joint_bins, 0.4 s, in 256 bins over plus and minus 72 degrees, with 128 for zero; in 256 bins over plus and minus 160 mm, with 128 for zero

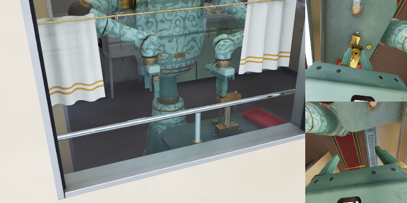R joints 92 51 -125 131 87 -75 20, 291 -216 240, 0 1 -100, 100 -7 0, 110. L joints 61 22 -84 96 95 -105 16, 397 67 210, 0 0 -100, -100 -1 0, 26. Torso joints 554. Base. Camera 1544 -742 778, -84 36 -40, 40 91 -4

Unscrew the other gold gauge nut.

128 128 128 128 128 128 128 255 130 128 126 128 129 129 217 0 127 128 128 128
